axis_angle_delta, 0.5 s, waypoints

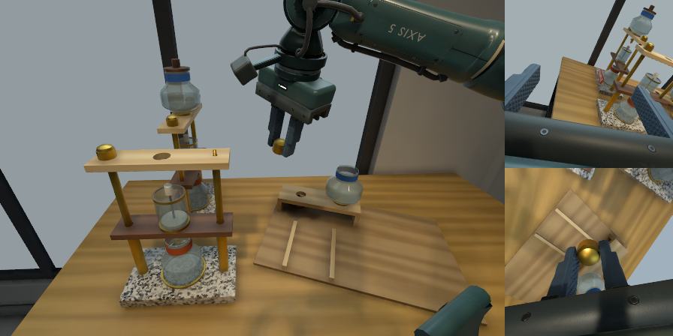R 433 -271 296, 23 -1 -97, 95 22 23, 26. L 399 275 269, 84 -54 -7, -52 -84 16, 110. Base. Head -28 29. Camera 110 -43 462, 78 -41 -48, -47 -88 0

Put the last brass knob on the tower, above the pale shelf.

right position: 1.0 6.0 3.0; rotation: -0.10 0.35 0.93 30.3; gripper: 0.0
left position: 0.0 0.0 0.0
head: 0.1 0.0
